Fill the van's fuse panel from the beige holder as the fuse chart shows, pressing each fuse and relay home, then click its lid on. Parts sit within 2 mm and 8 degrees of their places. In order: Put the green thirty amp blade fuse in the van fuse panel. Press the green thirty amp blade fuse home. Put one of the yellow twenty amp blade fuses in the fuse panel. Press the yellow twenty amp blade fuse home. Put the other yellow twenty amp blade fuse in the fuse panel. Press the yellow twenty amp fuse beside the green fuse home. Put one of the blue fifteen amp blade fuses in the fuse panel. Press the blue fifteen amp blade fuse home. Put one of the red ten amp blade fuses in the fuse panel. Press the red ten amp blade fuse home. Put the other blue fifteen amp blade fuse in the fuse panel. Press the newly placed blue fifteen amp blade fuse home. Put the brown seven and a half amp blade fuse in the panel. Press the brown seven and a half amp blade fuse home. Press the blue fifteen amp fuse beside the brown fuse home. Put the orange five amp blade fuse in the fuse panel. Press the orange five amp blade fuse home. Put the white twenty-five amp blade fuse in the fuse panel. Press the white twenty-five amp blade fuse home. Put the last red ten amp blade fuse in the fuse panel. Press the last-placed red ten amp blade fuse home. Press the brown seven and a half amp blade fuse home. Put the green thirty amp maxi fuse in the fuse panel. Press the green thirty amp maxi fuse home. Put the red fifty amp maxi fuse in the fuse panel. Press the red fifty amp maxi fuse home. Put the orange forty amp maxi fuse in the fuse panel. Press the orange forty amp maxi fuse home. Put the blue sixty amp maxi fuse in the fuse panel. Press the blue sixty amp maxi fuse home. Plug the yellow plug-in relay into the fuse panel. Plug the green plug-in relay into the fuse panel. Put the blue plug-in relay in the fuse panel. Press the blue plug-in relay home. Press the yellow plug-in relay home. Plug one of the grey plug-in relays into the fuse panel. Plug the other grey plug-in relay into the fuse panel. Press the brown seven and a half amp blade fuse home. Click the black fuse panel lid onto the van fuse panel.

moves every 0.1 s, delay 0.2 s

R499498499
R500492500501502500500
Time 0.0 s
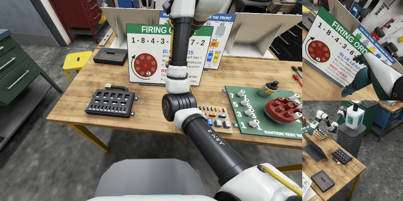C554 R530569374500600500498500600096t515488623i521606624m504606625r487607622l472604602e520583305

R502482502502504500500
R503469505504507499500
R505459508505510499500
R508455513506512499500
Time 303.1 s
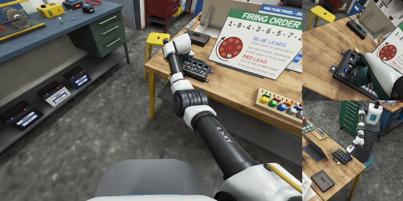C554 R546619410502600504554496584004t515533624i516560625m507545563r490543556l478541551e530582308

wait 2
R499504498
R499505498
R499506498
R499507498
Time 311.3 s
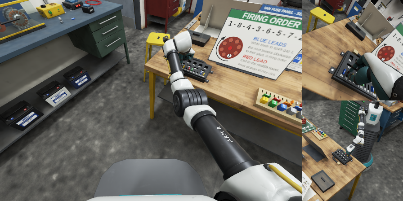C554 R546616410503600504554495584000t515538624i517554625m506544574r490540566l479539559e529582308

Rm500500501l500500501
hold
Ri500501500r500500499
hold
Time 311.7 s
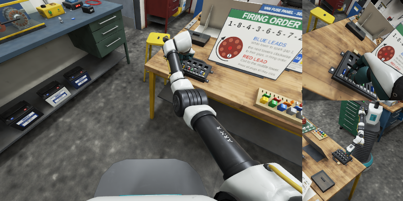C554 R546616410503600504554495584000t515538624i516555626m506543574r490540567l479539560e529582308

hold
R499499497
R498499496
R497499496
R497499496
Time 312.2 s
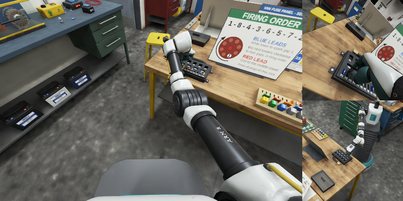C554 R546616410503600505554495584000t515538624i516556626m506544575r490540566l479539560e529582308

R497500496
R498500496
hold
hold
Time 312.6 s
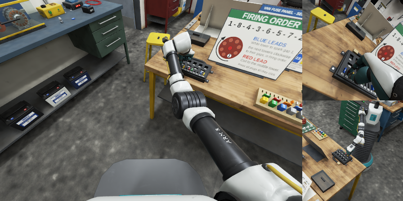C554 R545616409503600505554494584000t515538624i516556626m506544575r490540566l479539560e529584307

R498502498i499500500
R498503497
R498504497
R499506497
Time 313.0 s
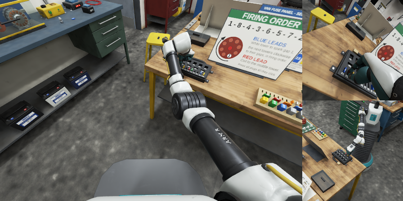C554 R545616409503600505554494584000t515538624i516556626m506544575r490540566l479539560e529585307

R499506497
hold
Ri500500499
hold
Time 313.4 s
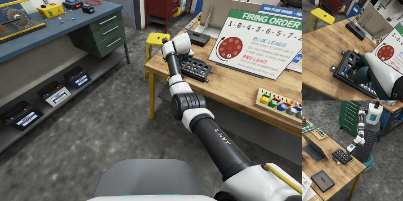C554 R545616409503600506554494584000t515538624i516556626m506544575r490540566l479539560e529585307

hold
hold
R499506496i499500501
R499507496
R499509496
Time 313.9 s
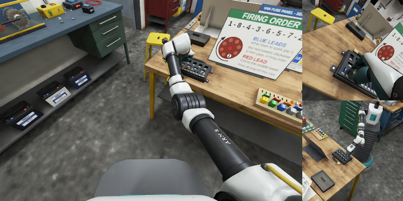C554 R545616409503600506554494584000t515538624i516555625m506544575r490540566l479539560e529585306

R499510496
Ri499502500
R499507497
hold
